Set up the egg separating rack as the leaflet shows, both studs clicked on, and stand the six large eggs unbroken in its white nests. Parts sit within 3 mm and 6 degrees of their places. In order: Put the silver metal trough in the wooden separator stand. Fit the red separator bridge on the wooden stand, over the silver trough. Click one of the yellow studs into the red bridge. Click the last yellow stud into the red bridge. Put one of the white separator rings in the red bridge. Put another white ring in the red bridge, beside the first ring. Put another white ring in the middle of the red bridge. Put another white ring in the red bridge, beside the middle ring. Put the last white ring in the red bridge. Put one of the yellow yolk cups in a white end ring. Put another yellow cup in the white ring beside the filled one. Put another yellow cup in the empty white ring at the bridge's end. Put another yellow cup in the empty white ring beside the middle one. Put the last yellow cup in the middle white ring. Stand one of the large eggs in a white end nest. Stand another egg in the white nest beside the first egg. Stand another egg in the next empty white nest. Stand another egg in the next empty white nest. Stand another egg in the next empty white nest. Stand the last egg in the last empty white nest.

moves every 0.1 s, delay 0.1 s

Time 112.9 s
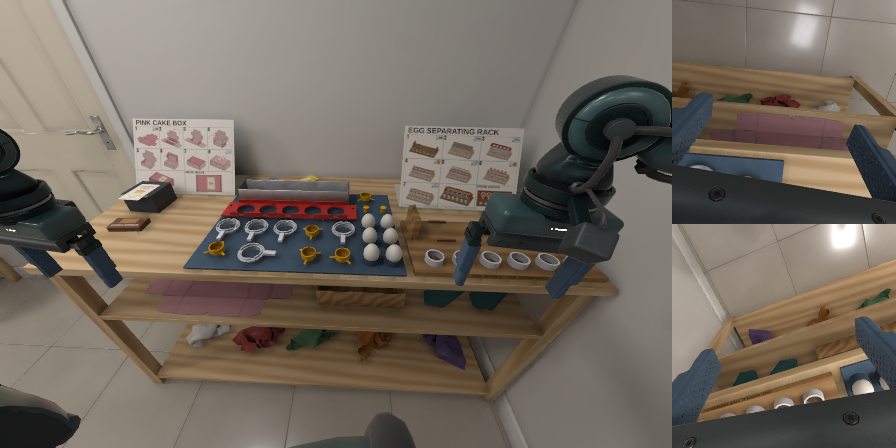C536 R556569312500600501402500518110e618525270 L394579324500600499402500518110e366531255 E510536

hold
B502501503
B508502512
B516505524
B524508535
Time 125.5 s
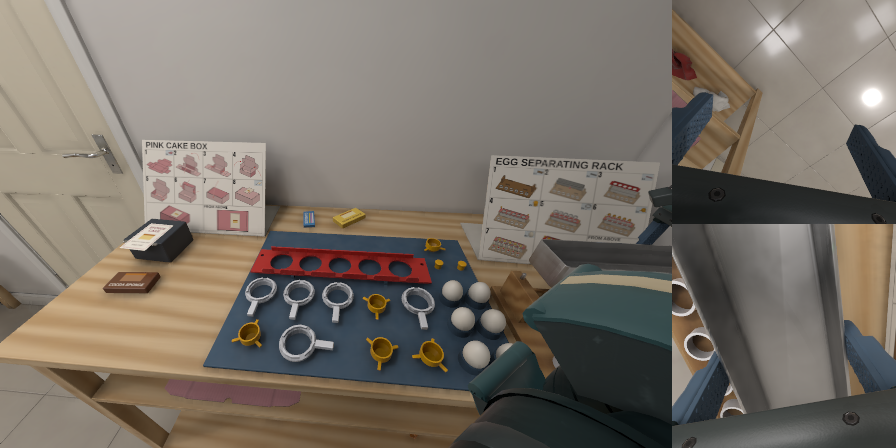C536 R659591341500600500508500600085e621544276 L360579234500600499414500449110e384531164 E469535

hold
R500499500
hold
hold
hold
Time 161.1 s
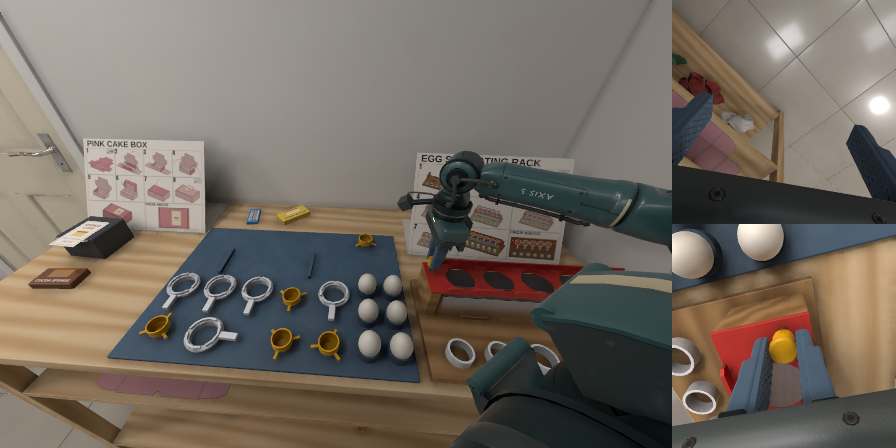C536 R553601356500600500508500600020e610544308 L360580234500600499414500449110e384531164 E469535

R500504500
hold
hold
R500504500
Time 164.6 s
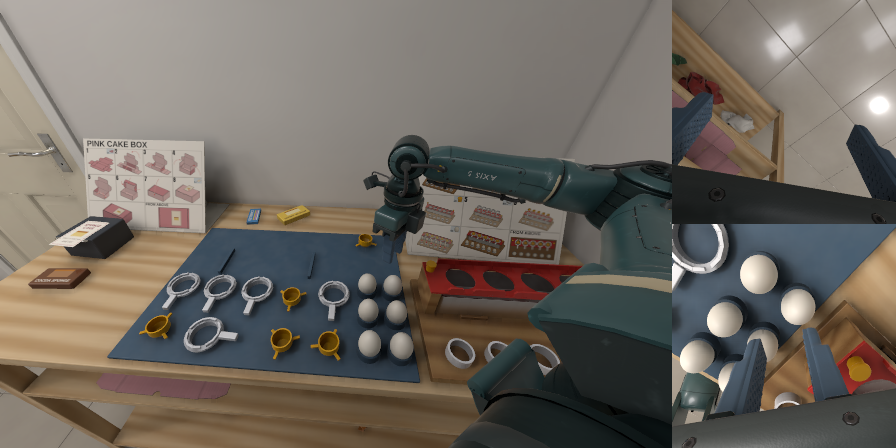C536 R525593354500600500575500566031e594543326 L360580234500600499414500449110e384531164 E469535

R466506499500535500500e474496519
R466507498500536500500e473497518
R466510498500536500500e472501517
R465516499500532500500
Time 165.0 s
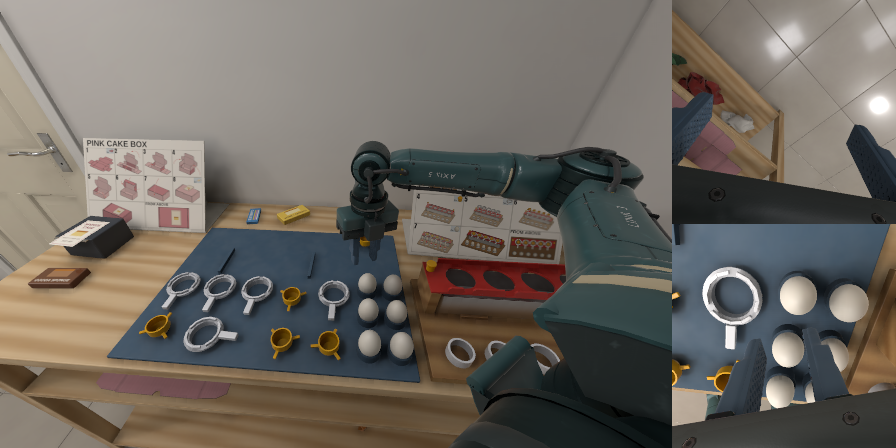C536 R507598354500600500599500511031e581541335 L360580234500600499414500449110e384531164 E469535

R466527498500523500500
R472532498501514501500
R485528499500507501500
R495520499
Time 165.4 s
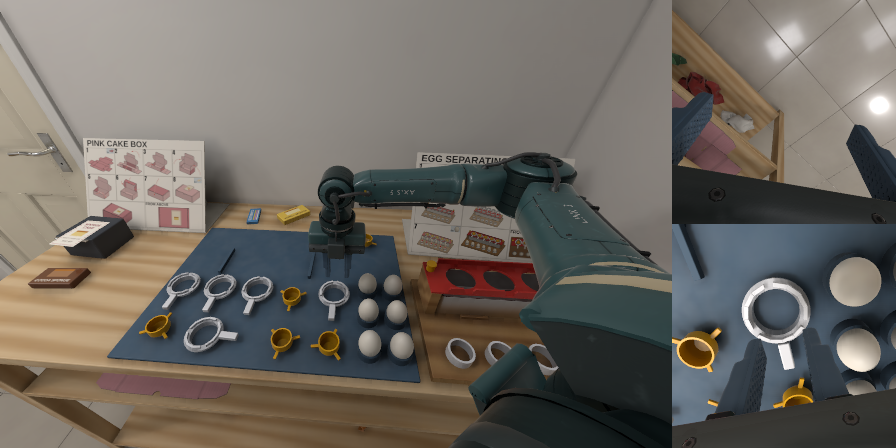C536 R498609353500600500600500492031e571546340 L360580234500600499414500449110e384531164 E469535

R499509500
R500502500501499500500
hold
hold
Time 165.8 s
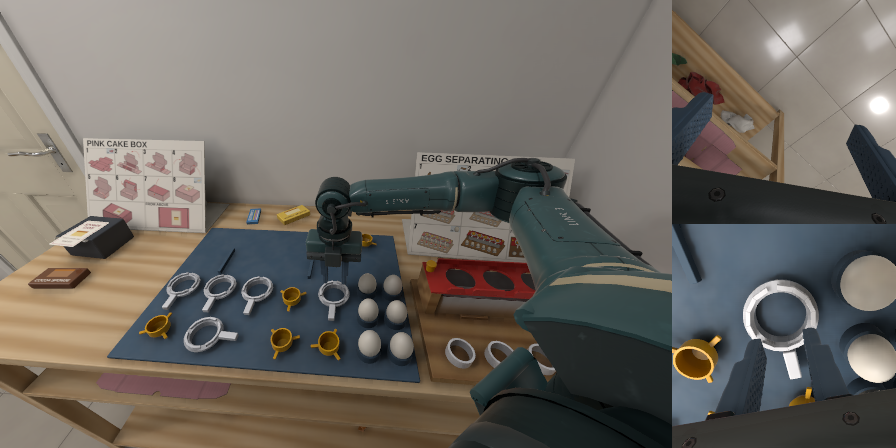C536 R497611353500600500600500492031e570547340 L360580234500600499414500449110e384531164 E469535

R499503493
R498506484
R497510476
R497514472
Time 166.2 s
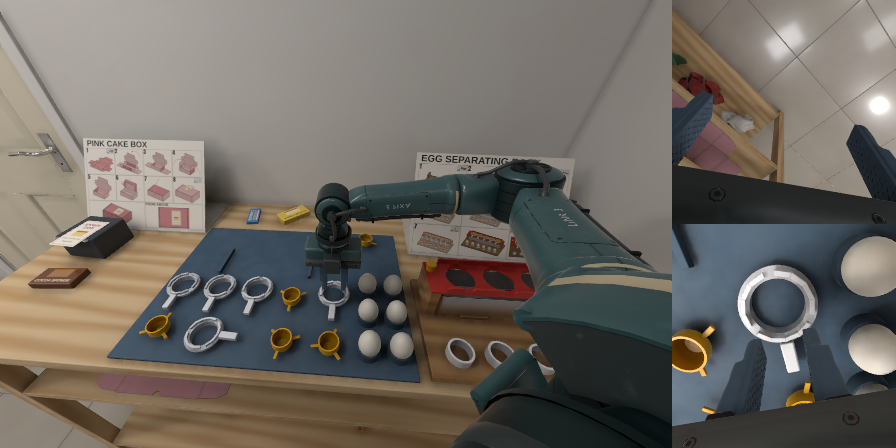C536 R496615345500600501600500492031e570548340 L360580234500600499414500449110e384531164 E469535

R497519475
R498522481
R499519490
R500514497
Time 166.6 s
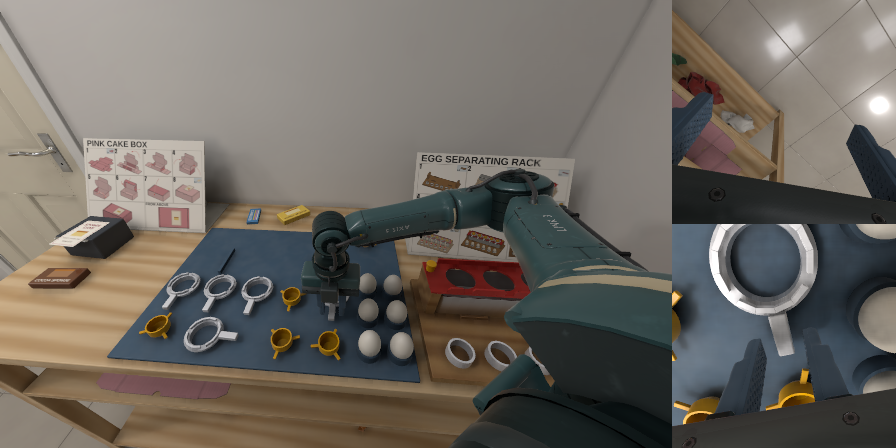C536 R496623339500600501600500492031e569552340 L360580234500600499414500449110e384531164 E469535

R500509500
R500504500
R500501500
R500500500500500500469
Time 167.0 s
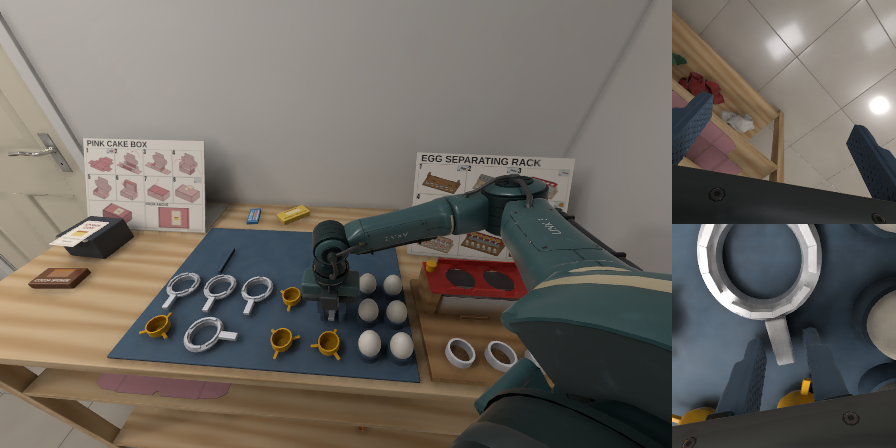C536 R496625338500600501600500492031e569553340 L360580234500600499414500449110e384531164 E469535

hold
R500500500
hold
hold
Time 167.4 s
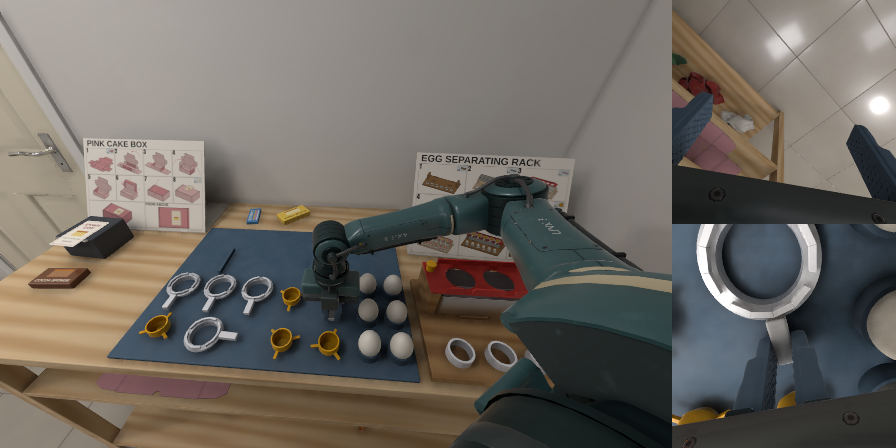C536 R496625338500600501600500492013e568553340 L360580234500600499414500449110e384531164 E469535

hold
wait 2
R500492500e500492501
R501481500
R507469501
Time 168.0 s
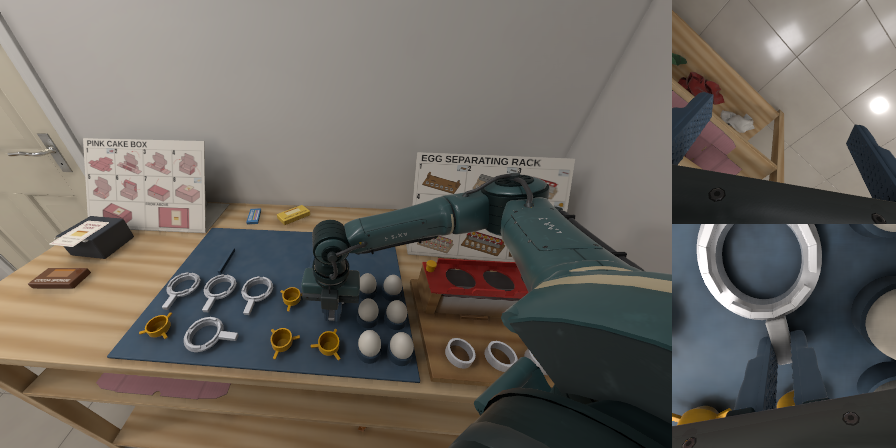C536 R496622338500600501600500492013e569550340 L360580234500600499414500449110e384531164 E469535

R516460502
R530456503
R543460504
R552468505
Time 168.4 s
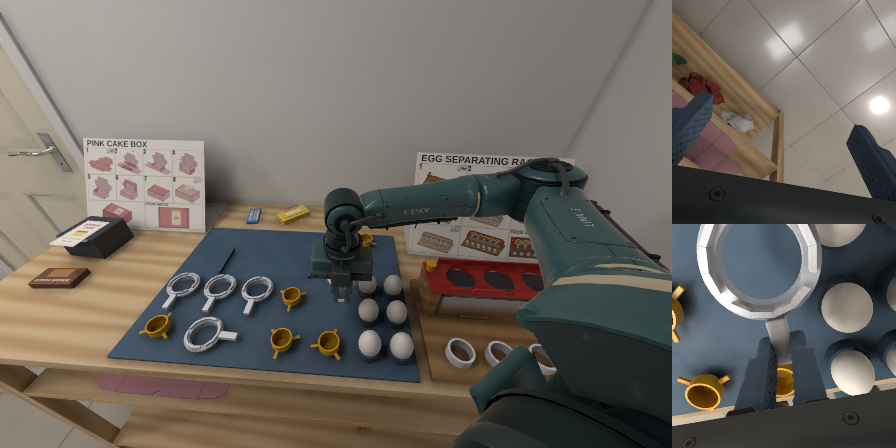C536 R506605339500600501600500492013e583544334 L360580234500600499414500449110e384531164 E469535

R557475505
R561481504
R562486503
R563489502
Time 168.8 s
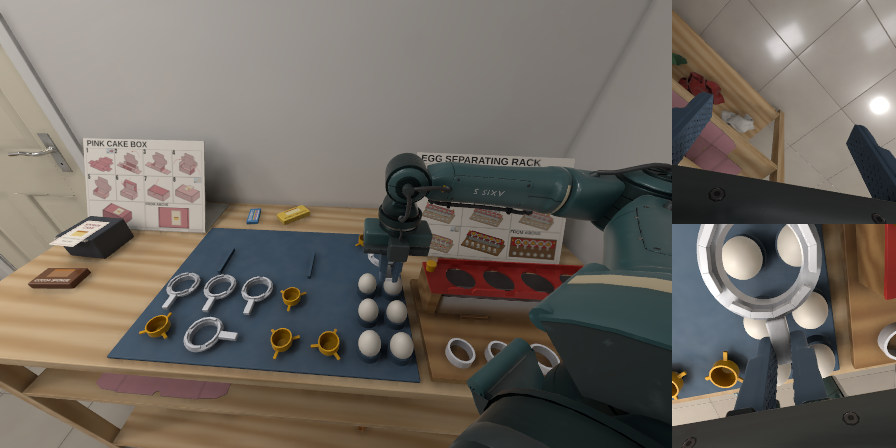C536 R535594341499600501600501492013e605543315 L360580234500600499414500449110e384531164 E469535

R563493501
R564495500
R564497499e522508446
R564499497e516511449
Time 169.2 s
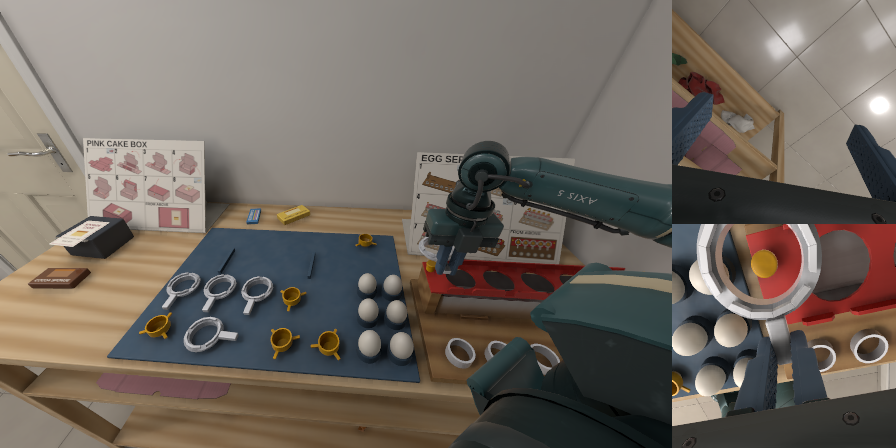C536 R559591341500600500600500492013e618545291 L360580234500600499414500449110e383532164 E469535

R564500496
R564500495
R564500494
R563501493
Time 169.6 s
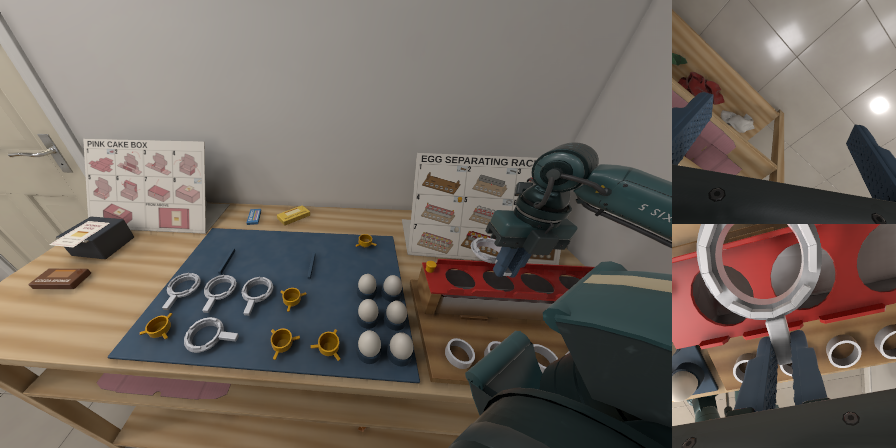C536 R588591339500600500600500492013e622548271 L360580234500600499414500449110e384531164 E469535

R564502492e501492469
R563502491e500492474
R563503490e499498481 Le499504500
R562504489e499500487
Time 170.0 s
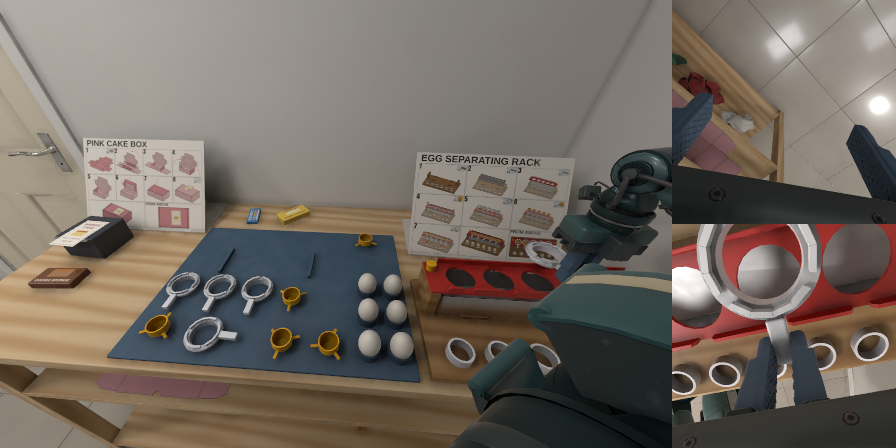C536 R616591335500600500600500492013e622545260 L360579234500600500414500449110e383532164 E469535

R561506488500501500500e499500491 Le501494500
R556509488e499503494
R548512489
R533514493
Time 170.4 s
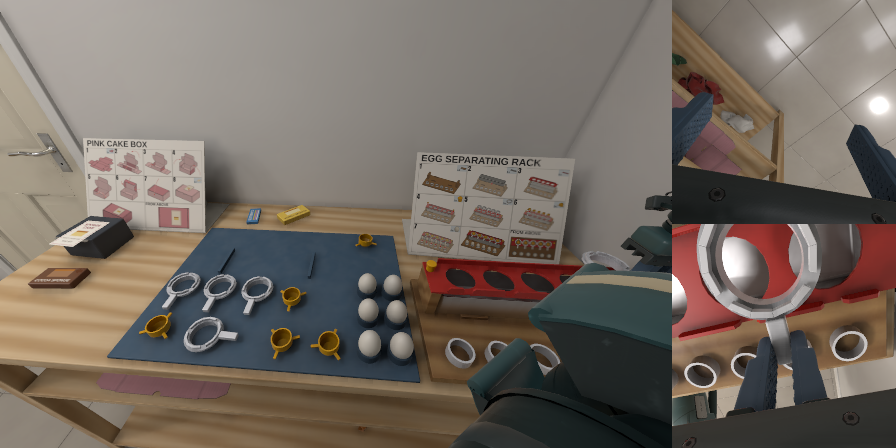C536 R641595329499600500600501491013e621546257 L360580234500600499414500449110e384531164 E469535

R517513497
R506508500
R501503501
hold
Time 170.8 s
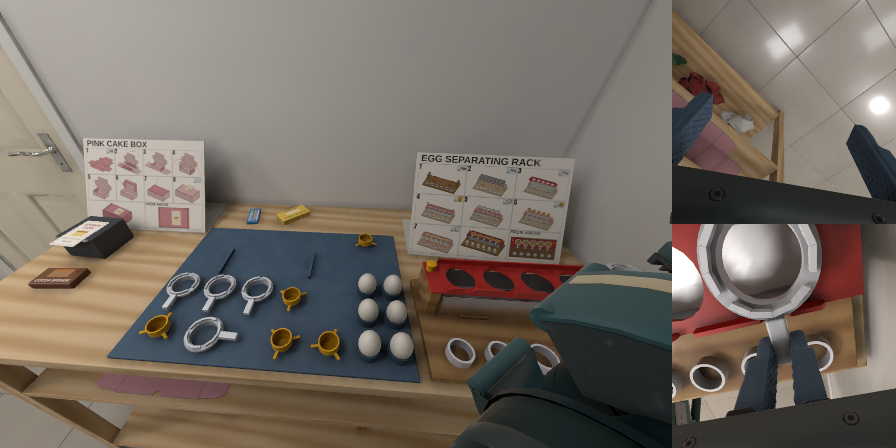C536 R649600327500600500600500491013e621547258 L360580234500600499414500449110e384531164 E469535

hold
hold
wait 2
R499500500
hold
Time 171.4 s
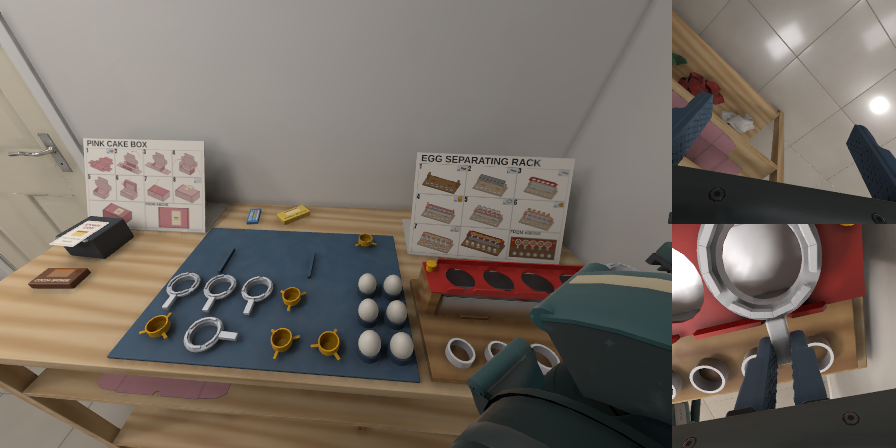C536 R648600327500600500600500492013e621547258 L360580234500600499414500449110e384531164 E469535

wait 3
R500501500
R499506499
R499511498501499500500
R500511499
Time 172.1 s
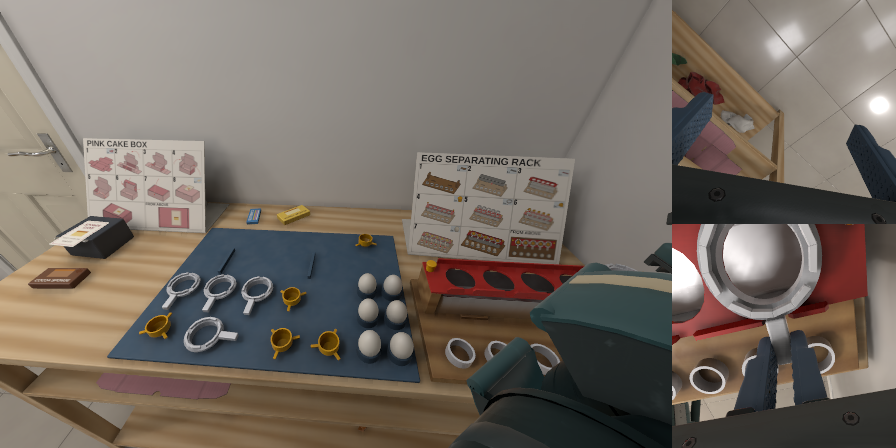C536 R648602327500600500600500492013e621547257 L360580234500600499414500449110e384531164 E469535

R500509500
R500507500
R500507500
hold
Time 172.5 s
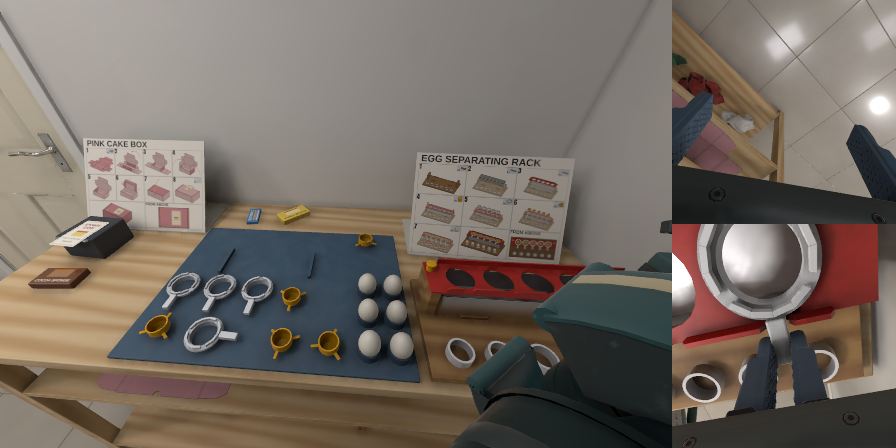C536 R648606327500600501600500492013e621548257 L360580234500600499414500449110e384531164 E469535

R500501500
hold
hold
R500501500500500500510
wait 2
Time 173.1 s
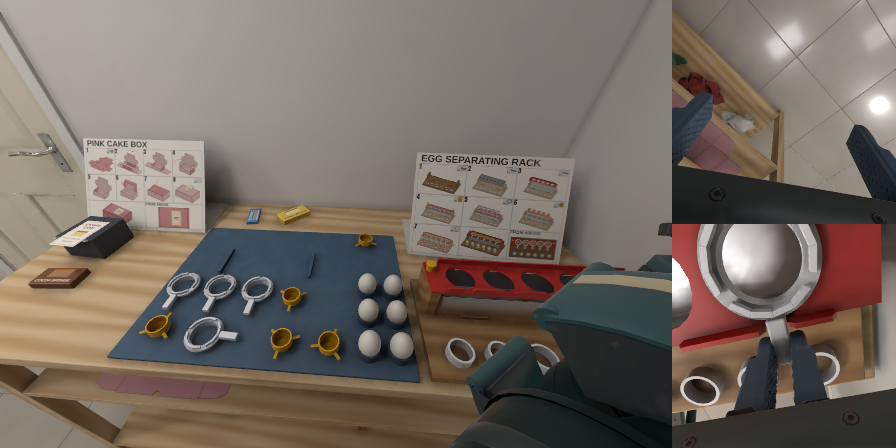C536 R648606327500600501600500492018e621548256 L360580234500600499414500449110e384531164 E469535

hold
R500494500
R500484500e500499500
R488479502500500500507
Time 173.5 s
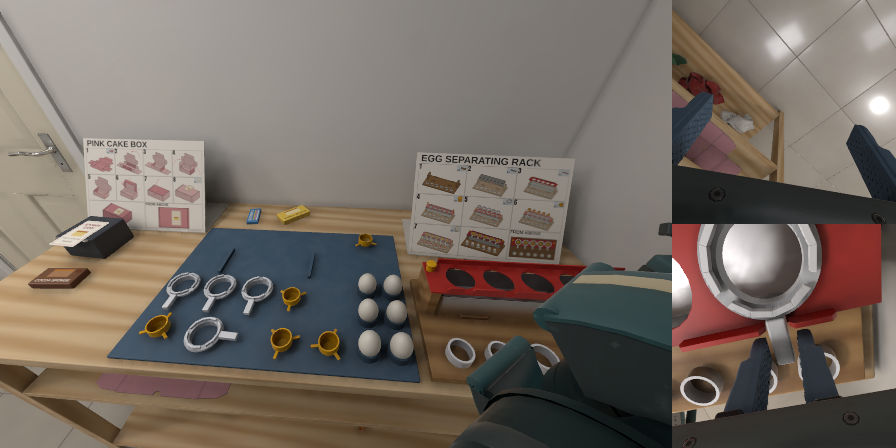C536 R648604327500600501600500492023e621548256 L360580234500600499414500449110e384531164 E469535

R467479505
R450483507
R440489508e500500500
R435494509e501502506
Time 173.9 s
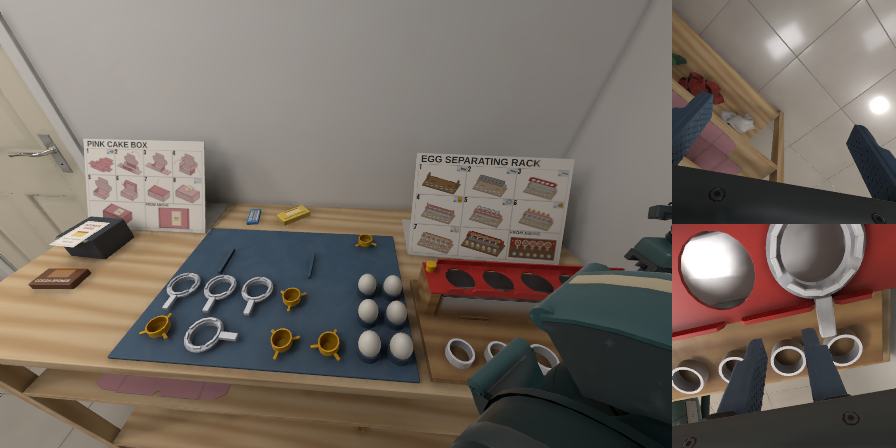C536 R632596329501600501600500492030e621547255 L360580234500600499414500449110e384531164 E469535

R434497510499500501500e502500512
R434498509e502499519
R434499509e502499525
R434500510e501499533
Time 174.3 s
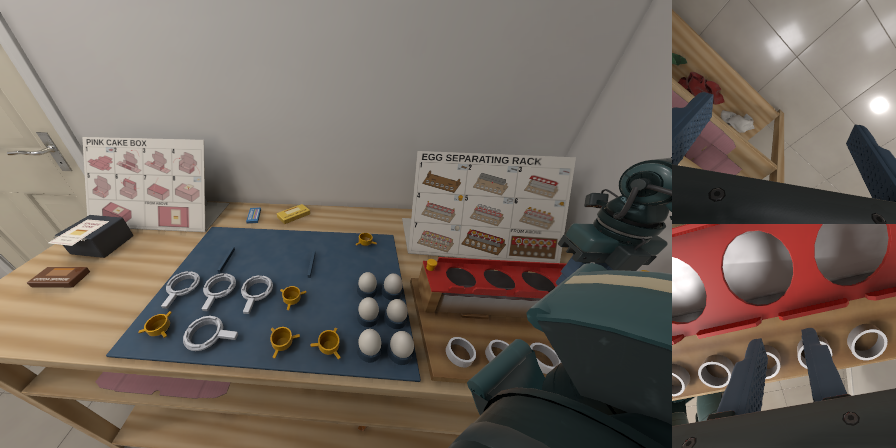C536 R603594334500600501600500492030e622546263 L360579234500600499414500449110e384531164 E469535

R434501510e499501540
R434501509e495499548
R433501509e492496553
R434501510500500500500e487495558
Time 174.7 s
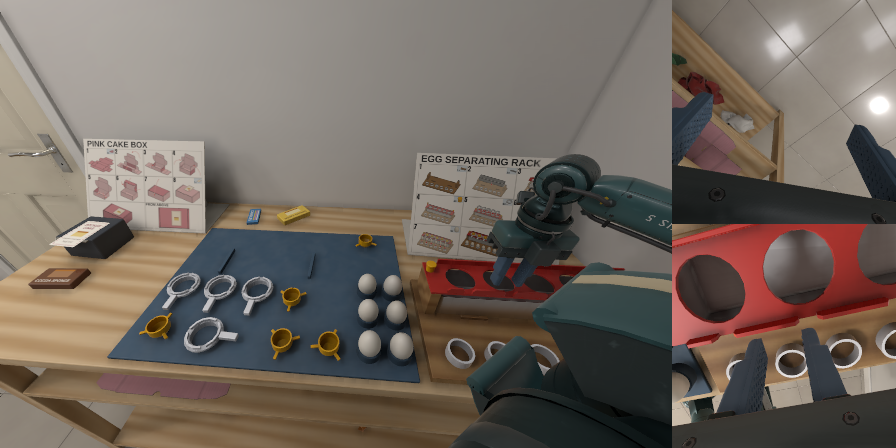C536 R574595338500600500600500492030e620545283 L360580234500600499414500449110e384531164 E469535

R434501510e480496562
R434501509
R435501509
R435502509
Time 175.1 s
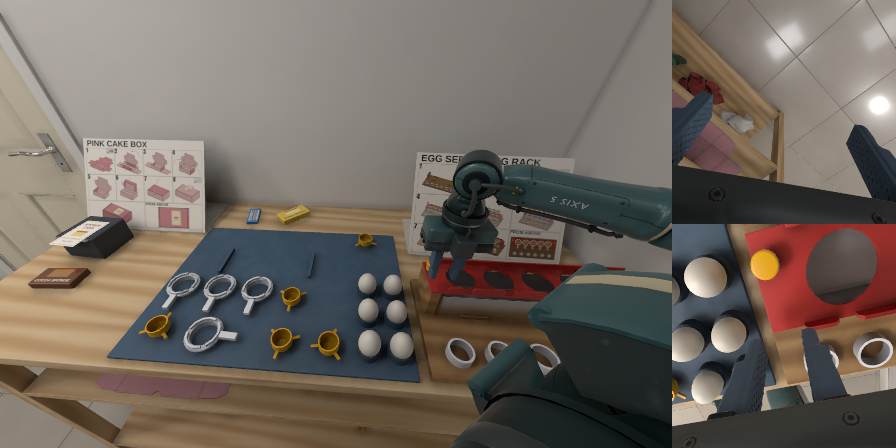C536 R544595342501600501600499492030e608544311 L360579234500600499414500449110e384531164 E469535

R435503509
R435503510e448496548 Le500500500
R434503510e444496542
R435503509e441499535
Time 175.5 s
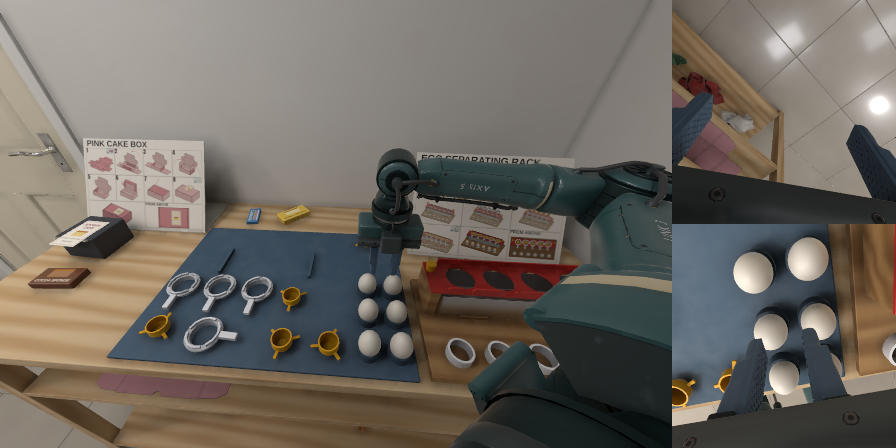C536 R515596347501600500600499492030e585542333 L360580234500600499414500449110e384531164 E469535

R435505509e440499528
R435506510
R435507510
R436509510
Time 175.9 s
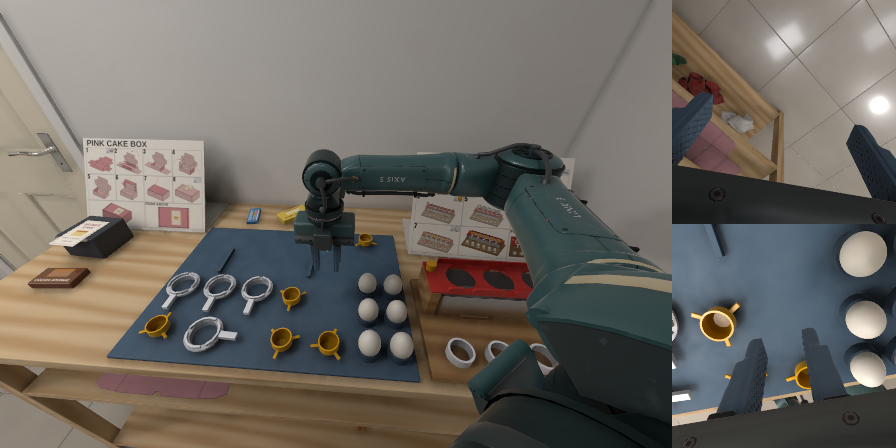C536 R486598351501600500600499492030e556543343 L360579234500600499414500449110e384531164 E469535

R436511511
R439514510
R445518509
R459520508
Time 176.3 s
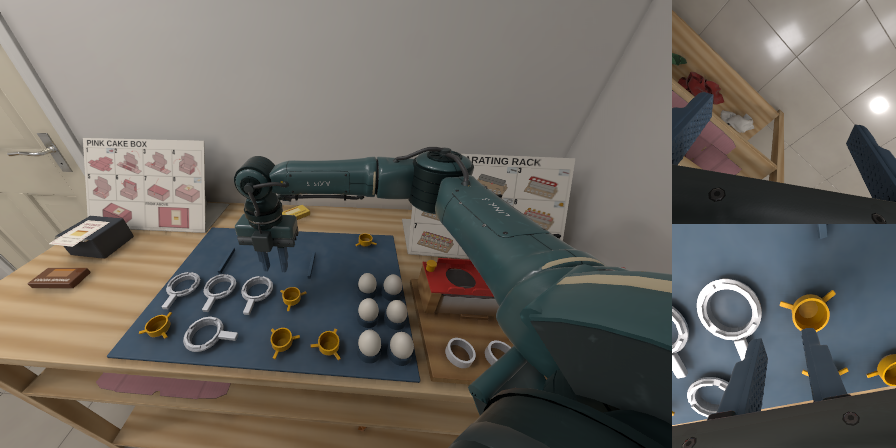C536 R455605355501600500600499492030e529546343 L360579234500600499414500449110e384531164 E469535

R476520505
R490515504
hold
hold
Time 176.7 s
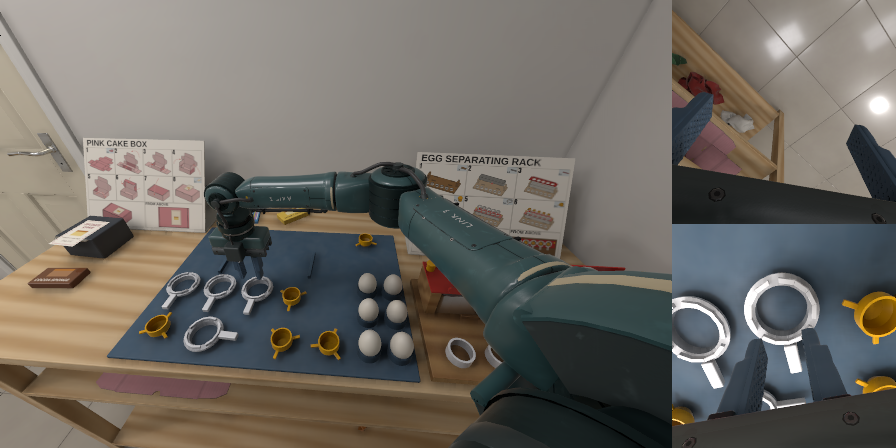C536 R448611356501600500600499492030e521549341 L360579234500600499414500449110e384531164 E469535

R500500501
hold
hold
hold
R500501496
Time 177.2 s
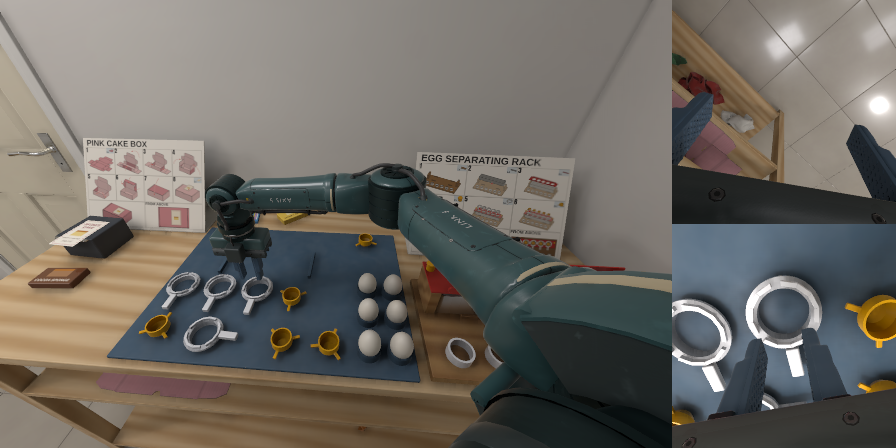C536 R448611356500600501600500492030e521549341 L360579234500600499414500449110e384531164 E469535

R500504489
R499509482
R499513475
R499517474
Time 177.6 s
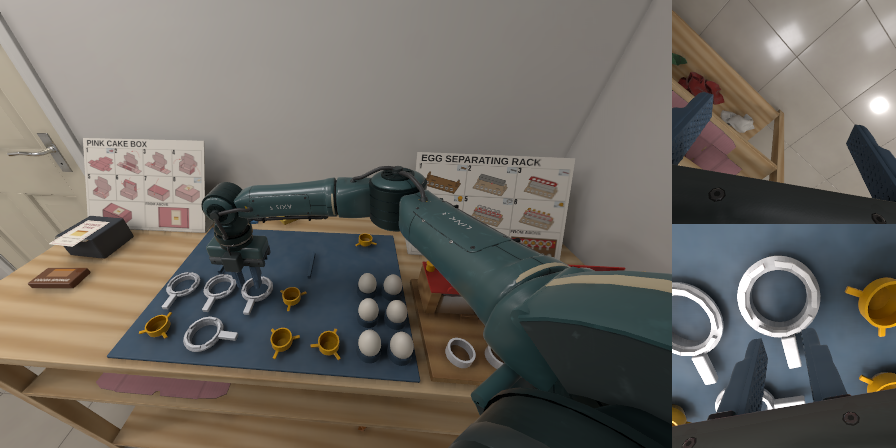C536 R448615349500600501600500492030e522551341 L360579234500600499414500449110e384531164 E469535

R499521479
R499520486
R499516494
R500511499
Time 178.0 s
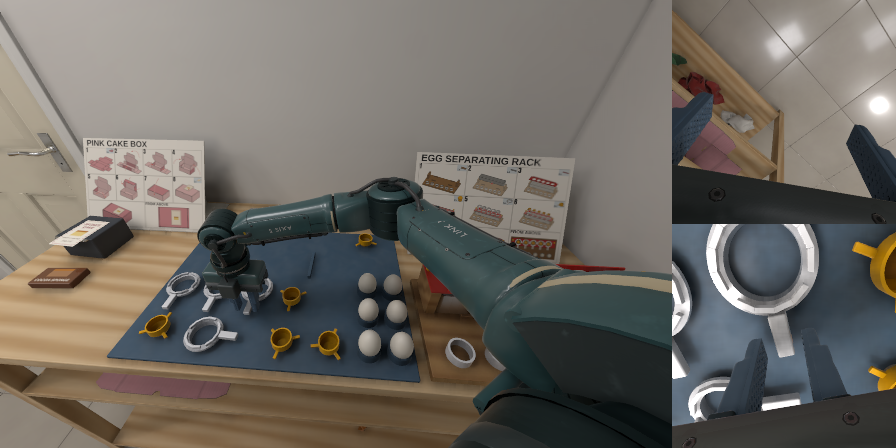C536 R448623342500600501600500492030e521555340 L360579234500600499414500449110e384531164 E469535

R500507500
R500503500
hold
R500500500499500500470
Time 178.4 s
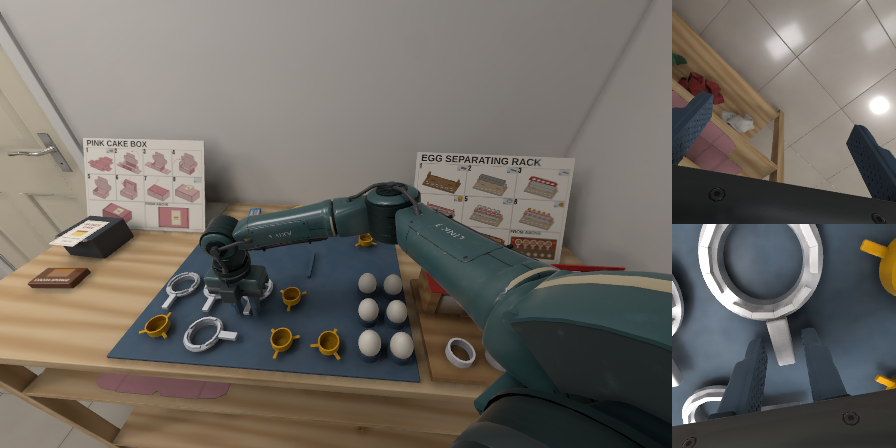C536 R448625342500600501600500492030e521556340 L360579234500600499414500449110e384531164 E469535

hold
R500500500500500500500
hold
hold
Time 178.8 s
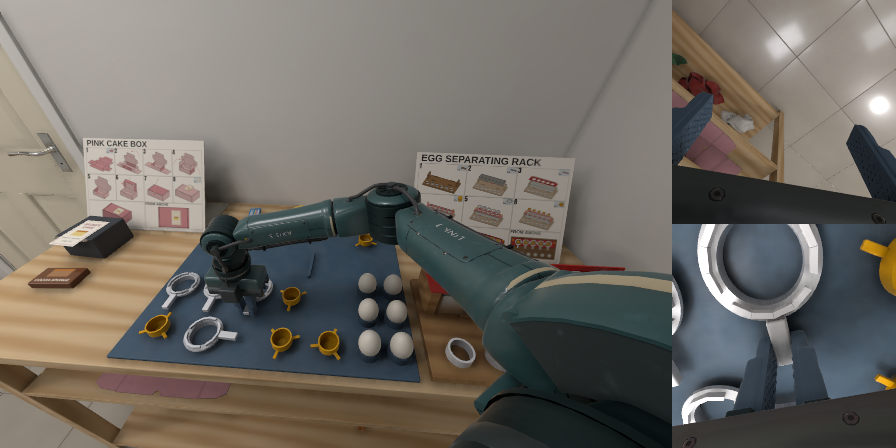C536 R448625342500600500600500492013e521556340 L360579234500600499414500449110e384531164 E469535

hold
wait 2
R500492500
R502482501
R510471501
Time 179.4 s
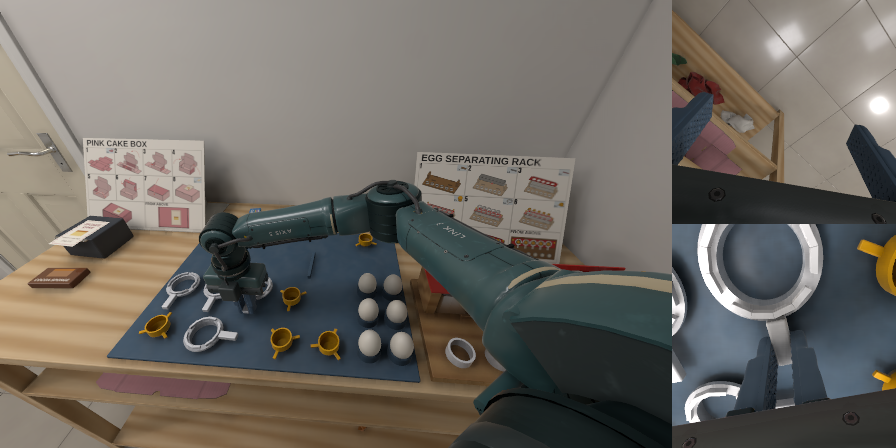C536 R448621342500600500600500492013e522555340 L360579234500600499414500449110e384531164 E469535

R521464502
R535463503
R547466504
R555472503e555482505
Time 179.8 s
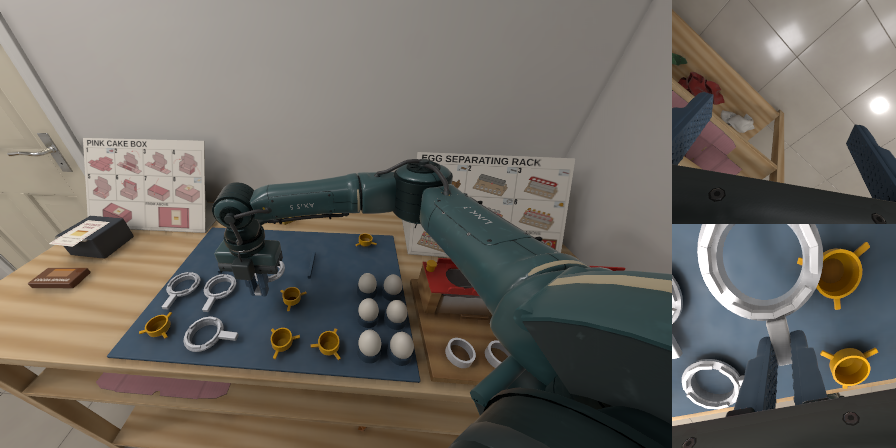C536 R465604344499600501600501492013e537547344 L360579234500600499414500449110e384531164 E469535

R559478503
R560483502
R561487502
R563489501
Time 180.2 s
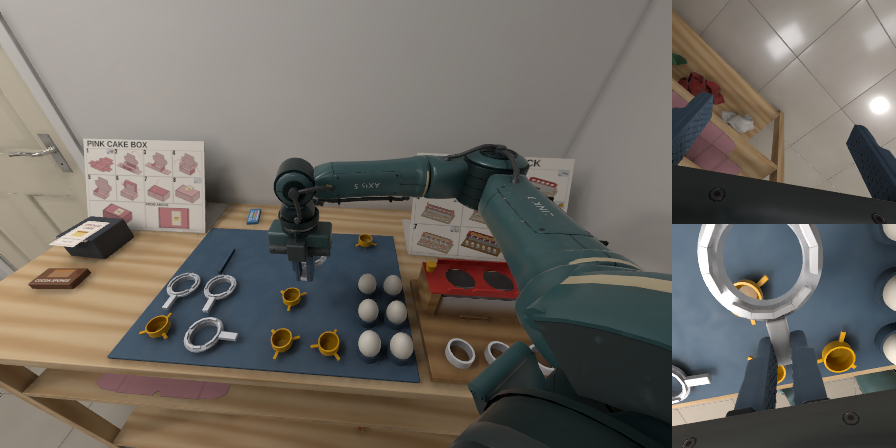C536 R489598344499600500600501492013e564543342 L360580234500600499414500449110e384531164 E469535

R563490500
R563492500
R562494499
R562495498
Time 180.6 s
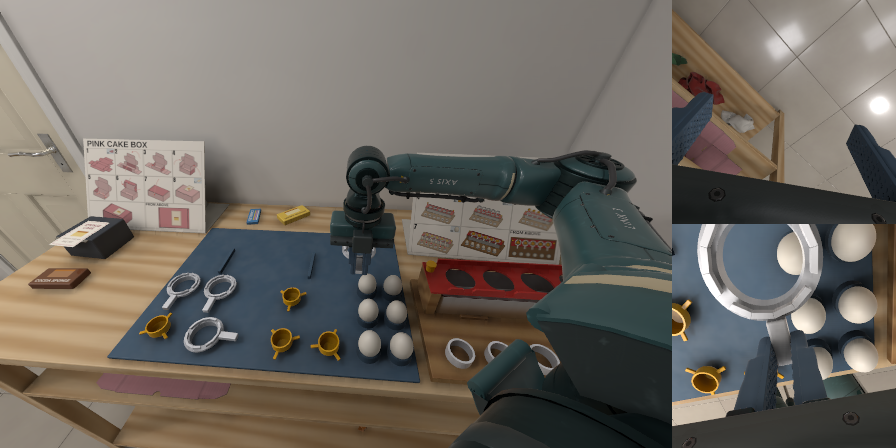C536 R516594344499600500600501492013e590543329 L360580234500600499414500449110e384531164 E469535

R563496497
R562497496
R562498496
R562498495
